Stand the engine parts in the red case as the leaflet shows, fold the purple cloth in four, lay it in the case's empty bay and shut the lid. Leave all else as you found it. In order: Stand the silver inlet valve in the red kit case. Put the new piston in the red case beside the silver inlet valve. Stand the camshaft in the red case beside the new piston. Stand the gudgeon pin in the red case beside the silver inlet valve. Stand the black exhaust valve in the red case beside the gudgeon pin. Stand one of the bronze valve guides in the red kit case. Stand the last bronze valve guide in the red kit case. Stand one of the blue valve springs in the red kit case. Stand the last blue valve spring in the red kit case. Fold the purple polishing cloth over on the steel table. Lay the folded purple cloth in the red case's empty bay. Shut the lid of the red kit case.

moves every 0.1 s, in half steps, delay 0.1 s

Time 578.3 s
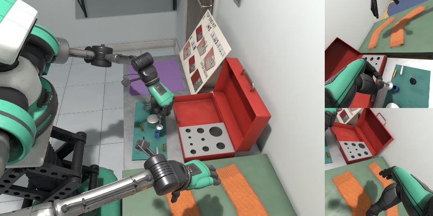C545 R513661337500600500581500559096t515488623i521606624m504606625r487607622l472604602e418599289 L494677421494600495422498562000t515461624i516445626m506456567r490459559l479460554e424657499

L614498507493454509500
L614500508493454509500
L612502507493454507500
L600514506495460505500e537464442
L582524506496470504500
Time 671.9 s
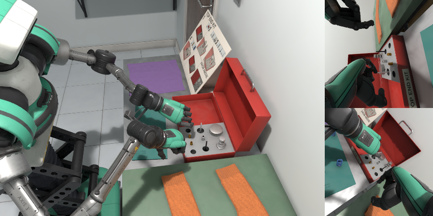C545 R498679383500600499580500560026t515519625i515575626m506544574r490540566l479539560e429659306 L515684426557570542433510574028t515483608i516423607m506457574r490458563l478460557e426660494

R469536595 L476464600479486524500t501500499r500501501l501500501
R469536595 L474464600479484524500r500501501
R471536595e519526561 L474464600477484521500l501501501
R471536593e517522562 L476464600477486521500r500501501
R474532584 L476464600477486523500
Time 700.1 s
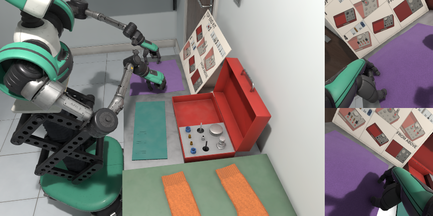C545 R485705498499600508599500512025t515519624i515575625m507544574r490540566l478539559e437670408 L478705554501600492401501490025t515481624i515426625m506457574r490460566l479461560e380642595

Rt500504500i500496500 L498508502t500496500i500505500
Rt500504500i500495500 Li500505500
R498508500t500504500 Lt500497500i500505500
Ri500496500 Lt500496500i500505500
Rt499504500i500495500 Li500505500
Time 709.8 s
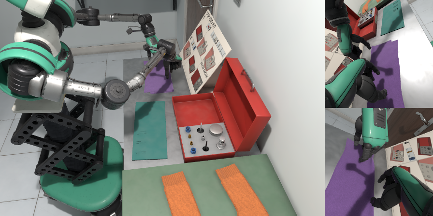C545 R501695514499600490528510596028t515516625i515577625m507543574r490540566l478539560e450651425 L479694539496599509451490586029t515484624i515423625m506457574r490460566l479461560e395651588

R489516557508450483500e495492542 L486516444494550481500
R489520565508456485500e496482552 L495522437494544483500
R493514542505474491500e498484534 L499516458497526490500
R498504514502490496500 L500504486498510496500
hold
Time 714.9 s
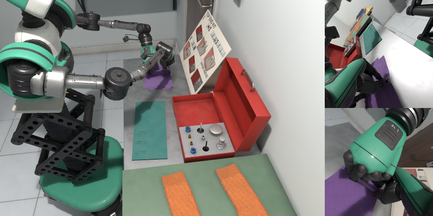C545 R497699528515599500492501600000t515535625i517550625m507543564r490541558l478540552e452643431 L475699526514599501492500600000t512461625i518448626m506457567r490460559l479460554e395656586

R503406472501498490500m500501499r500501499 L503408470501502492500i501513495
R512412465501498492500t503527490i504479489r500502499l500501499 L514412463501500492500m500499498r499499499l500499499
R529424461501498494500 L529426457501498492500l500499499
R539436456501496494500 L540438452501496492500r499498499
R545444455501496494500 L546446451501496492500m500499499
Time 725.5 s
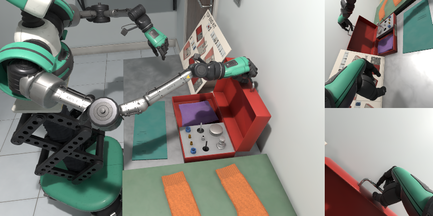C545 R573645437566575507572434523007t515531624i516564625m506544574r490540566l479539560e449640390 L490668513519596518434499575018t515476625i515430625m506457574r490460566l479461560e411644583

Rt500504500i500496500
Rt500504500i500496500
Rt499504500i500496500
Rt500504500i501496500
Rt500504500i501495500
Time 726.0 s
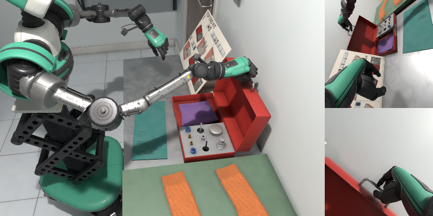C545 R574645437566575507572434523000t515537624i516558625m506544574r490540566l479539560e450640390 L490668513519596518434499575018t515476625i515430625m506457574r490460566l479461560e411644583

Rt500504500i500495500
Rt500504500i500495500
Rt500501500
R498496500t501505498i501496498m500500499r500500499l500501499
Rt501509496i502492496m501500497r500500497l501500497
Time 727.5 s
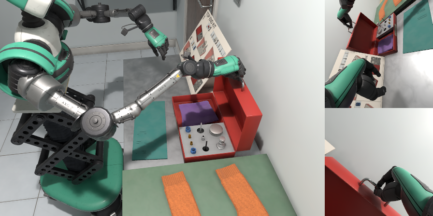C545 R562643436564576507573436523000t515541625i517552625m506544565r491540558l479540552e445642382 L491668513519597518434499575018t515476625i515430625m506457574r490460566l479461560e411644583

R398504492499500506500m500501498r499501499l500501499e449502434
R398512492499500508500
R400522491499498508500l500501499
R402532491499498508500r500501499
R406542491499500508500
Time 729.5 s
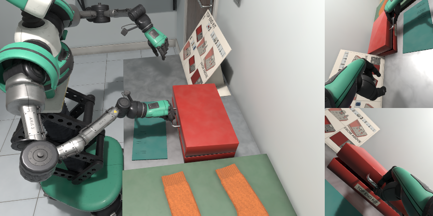C545 R502689429551586505583450524000t515541625i517552625m506545563r490543556l478542551e408645351 L491668513519596518434499575018t515476625i515430625m506457574r490460566l479461560e411644583

R498504500500500502500
R498506500
R498504500
R498504500
R498504500
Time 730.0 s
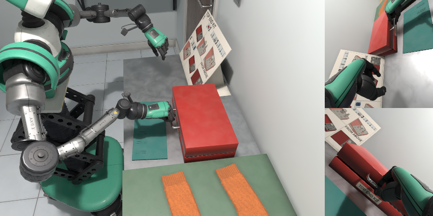C545 R502691429550587505583451524000t515541625i517552625m506545563r490543556l478542551e408645351 L490668513519596518434499575018t515476625i515430625m506457574r490460566l479461560e411644583

R498504500
R498502500
hold
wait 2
R500500500t500504499i500497499m500500502r500499502l500499501
R500502500t500499500i500501500m500499507r500498506l501498505
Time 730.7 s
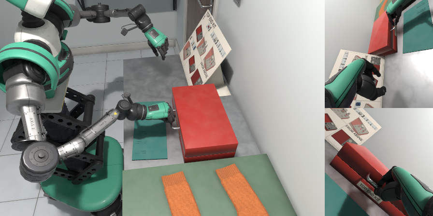C545 R501692429550587505583451524000t515541625i517552625m506545563r490543556l478542551e408646351 L490668513519596518434499575018t515476625i515430625m506457574r490460566l479461560e411644583

Rt500494500i499507500m500499505r500498504l500498504
R498498500t500488499i498512500m500497505r500497504l501498504
R496494500t500484499i498516500m500500505r500498504l500499505
R492484497t500483500i499517500m500500505
R481450492500500502500
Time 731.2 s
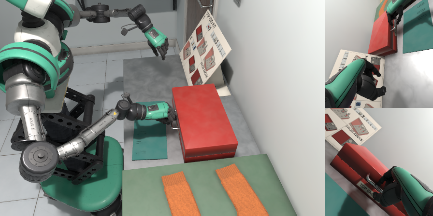C545 R501692429550587505583451524011t515528624i515566625m507543571r490539563l479538558e408646351 L490668513519596518434499575018t515476625i515430625m506457574r490460566l479461560e411644583

R472416485497500508500i500506500r500501502
R483404470496496518500m500500501
R503404458495494528500
R513404453492494531500
R515410455493492529500
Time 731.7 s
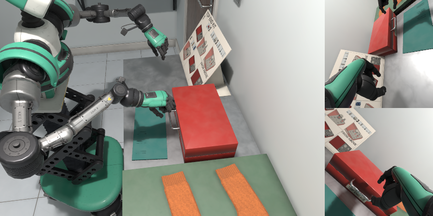C545 R498669421537593503589464528025t515519625i515574625m506543574r490540566l478539559e404630346 L490668513519596518434499575018t515476625i515430625m506457574r490460566l479461560e411644583

R507442475498494520500
R501478492
hold
R500500500
hold
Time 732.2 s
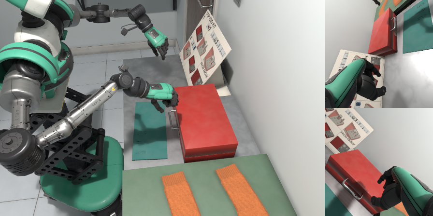C545 R499659416526597502592475532025t515519625i515574625m506543574r490540566l478539560e405626346 L490668513519596518434499575018t515476625i515430625m506457574r490460566l479461560e411644583

hold
hold
hold
hold
hold
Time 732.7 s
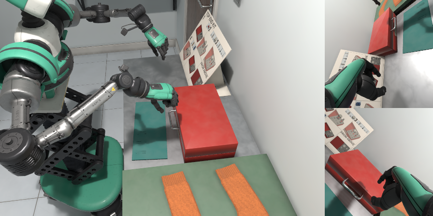C545 R499659416526597502592475531025t515519625i515574625m506543574r490540566l478539560e405626346 L490668513519596518434499575018t515476625i515430625m506457574r490460566l479461560e411644583

done
